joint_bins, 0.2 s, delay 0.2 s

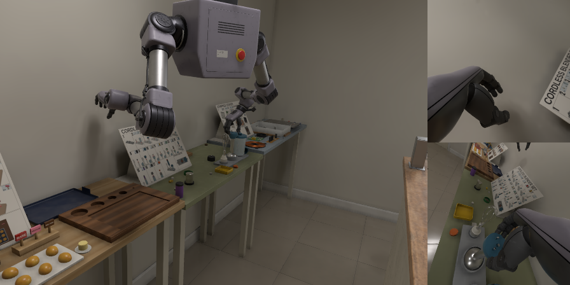R joints 14 43 68 78 -92 -97, 410 -497 964, 1 -1 -100, 13 99 0, 50, tips 15 11 125, 23 75 125, 5 75 125, -12 42 56, -28 39 51. L joints -40 17 139 0 -19 5, 370 281 1144, 67 -2 -74, -72 22 -66, 40, tips 15 -19 124, 23 -74 125, 5 -75 125, -13 -75 122, -34 -75 109. Torso joints 648. Base. Camera -985 782 1393, 75 -61 -26, -62 -78 6

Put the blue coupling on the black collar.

128 127 127 127 128 127 92 128 130 127 128 127 128 128 127 127 128 128 128 128 128 128 128 128 128 128 128 128 107 128 128 128 128 128 128 128 128 128 128 128 128 128 128 128 128 128 128 128
